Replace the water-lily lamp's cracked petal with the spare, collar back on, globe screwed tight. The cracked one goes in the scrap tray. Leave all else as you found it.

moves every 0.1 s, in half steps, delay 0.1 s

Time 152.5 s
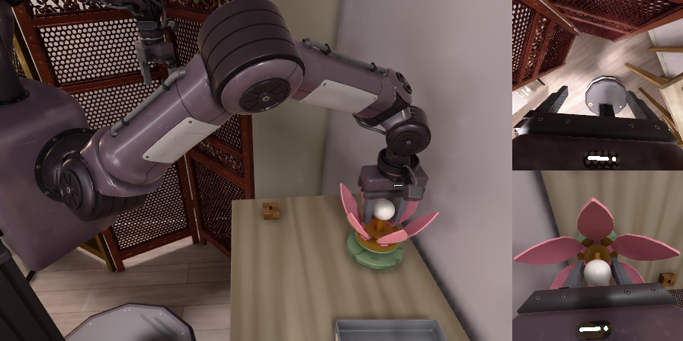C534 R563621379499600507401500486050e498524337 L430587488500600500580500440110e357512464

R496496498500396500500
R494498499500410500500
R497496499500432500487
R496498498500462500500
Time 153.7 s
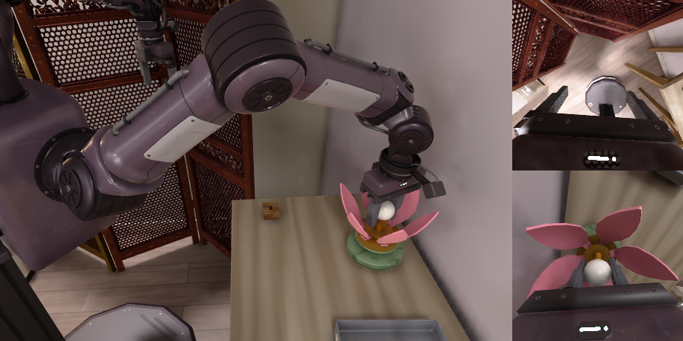C534 R563621379498600506405500469041e499524339 L430587488500600500580500440110e357512464

R499506498502608499500
R499508498500608500500
R499508498500608500500
R499508498500606500500
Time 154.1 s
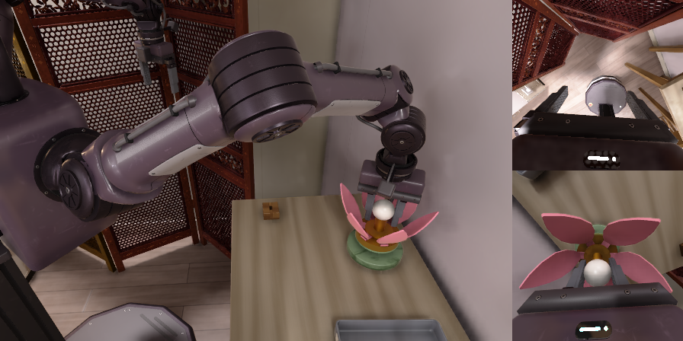C534 R563621379503600506413500549041e501530331 L430587488500600500580500440110e357512464

R498508497500608500500
R498508497500608500500
R498508497500608500500
R498508497500608500500e509508513
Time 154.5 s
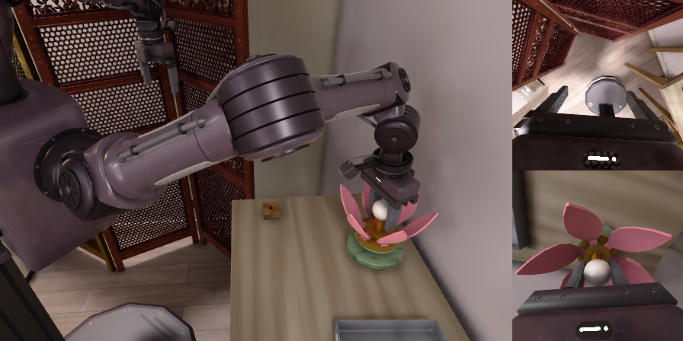C534 R564621379507600502477500597041e503534329 L430587488500600500580500440110e357512464

R496508498500608500500e506496523
R496508498500610500500e505496526
R496508498501608502500e503494527
R496508498501608502500e503494527
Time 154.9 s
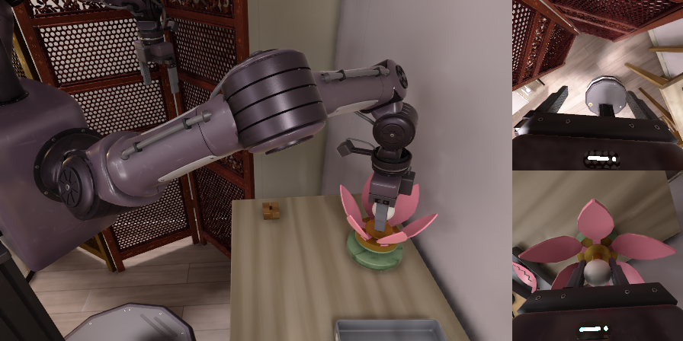C534 R564621379506600496556500583041e505534332 L430587488500600500580500440110e357512464

R496508498500610500500e507500524
R494508499500610500500e506500523
R494508499500610500500e506504520
R494508499500612500500e507506517
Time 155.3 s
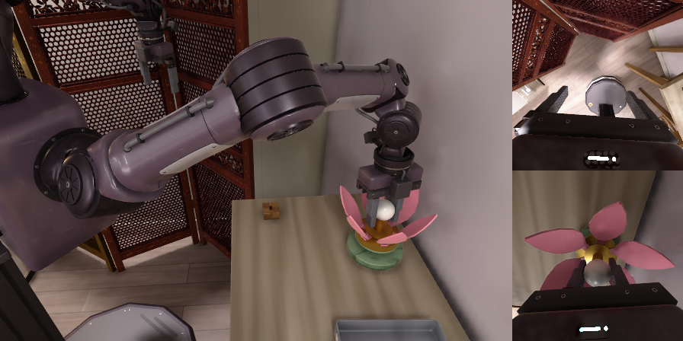C534 R563621378501600493599500516041e505532337 L430587488500600500580500440110e357512464

R496508501500612500500e504502517
R496508501500614500500e507508510
R494508499501612502500e506508506
R496506498500594500500e505508504
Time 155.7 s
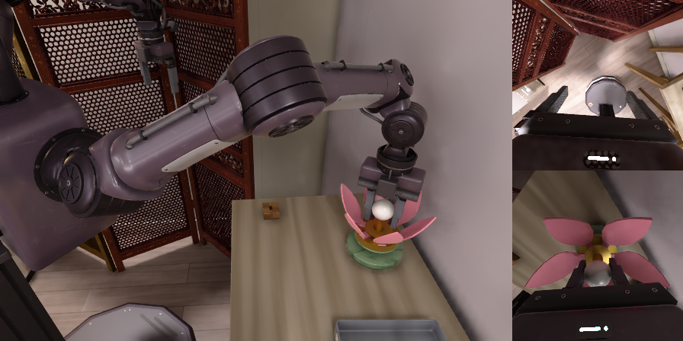C534 R563621379496600495580500440043e505533340 L430587489500600500580500440110e357512464

R496504498500570500500e503504505
R496504498500540500500
hold
R498502497500508500500
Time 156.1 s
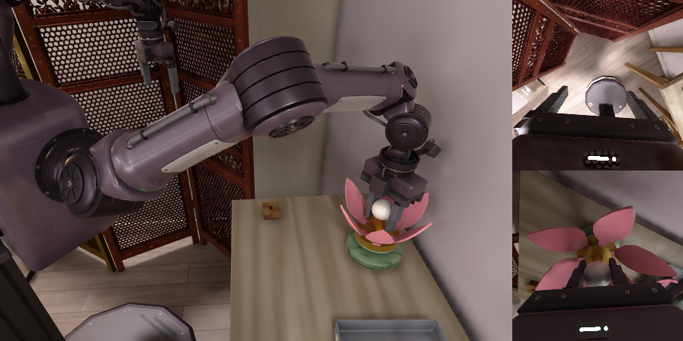C534 R563622379494600497551500414041e505533339 L430587489500600500580500440110e357512464

hold
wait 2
R496500498500506500515
hold
hold
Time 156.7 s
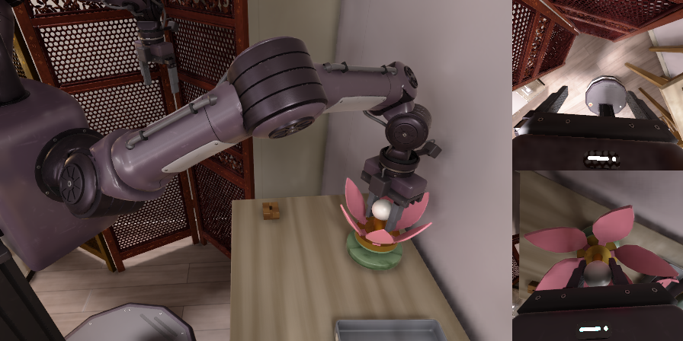C534 R563622379494600497551500414041e505533339 L430587489500600500580500440110e357512464

hold
hold
R498498501
R498494501
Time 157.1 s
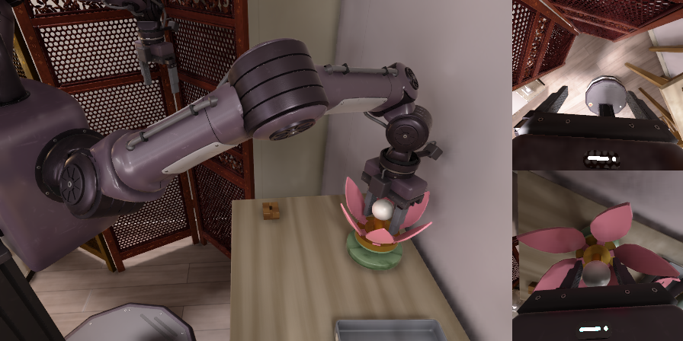C534 R563622378494600497549500413056e505533339 L430587488500600500580500440110e357512464

R497482499
R497464499
R497440499
R494422502500500500540e475456531
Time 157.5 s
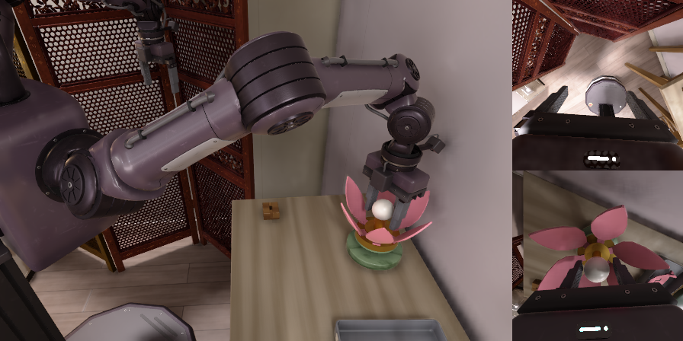C534 R563617378494600497548500412056e504531339 L430587488500600500580500440110e357512464

R483416514499500498540e469450533
R468420531501500497540e471460524
R455440547501500497540 L497500499
R445456558502500496540
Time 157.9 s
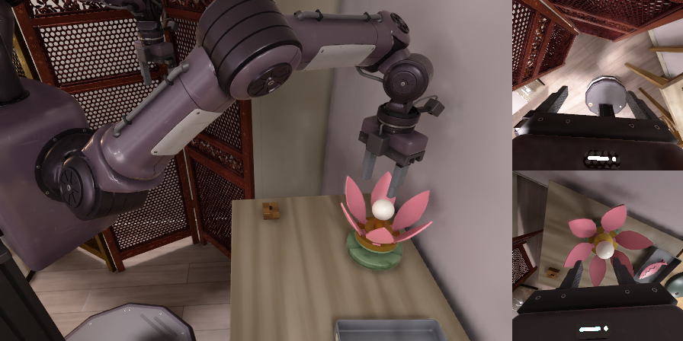C534 R558599384495600497548500412062e498522343 L430587489500600500580500440110e357512464

R440470564502500496540
R438476565502500496527
R440480564502500496500
R447482557503500498500
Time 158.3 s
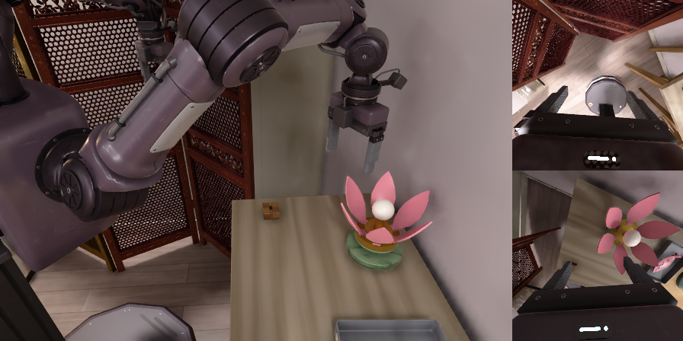C534 R545593398499600499548499412099e494518343 L430587488500600500580500440110e357512464

R460488541502500499500
R472492526502500499500
R484496513
hold
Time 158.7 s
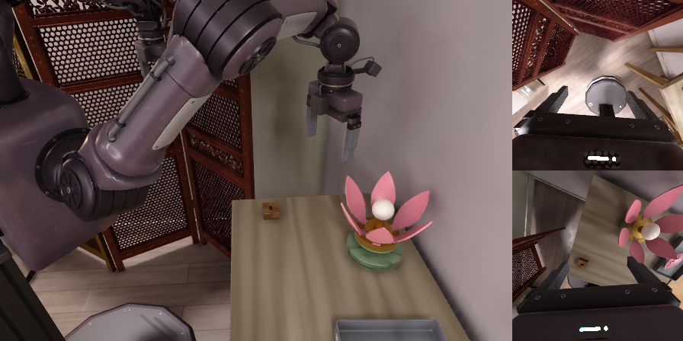C534 R538591406500600500548500413110e493516345 L430587489500600500580500440110e357512464

hold
hold
hold
R497498499
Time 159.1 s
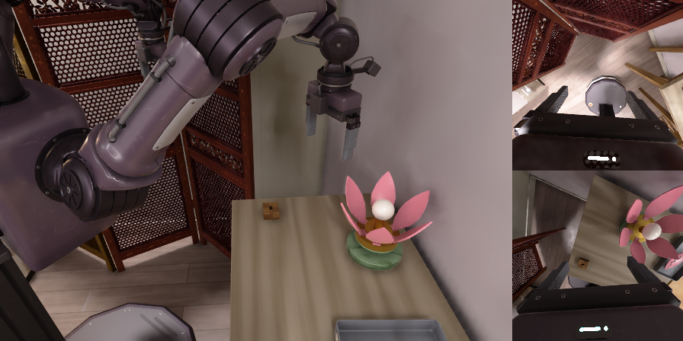C534 R538591406500600500548500412110e493516345 L430587488500600500580500440110e357512464

hold
hold
hold
hold
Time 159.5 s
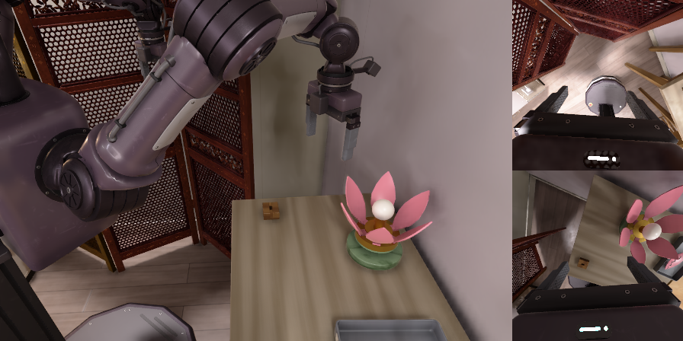C534 R538591407500600500548500412110e493516345 L430587488500600500580500440110e357512464

done
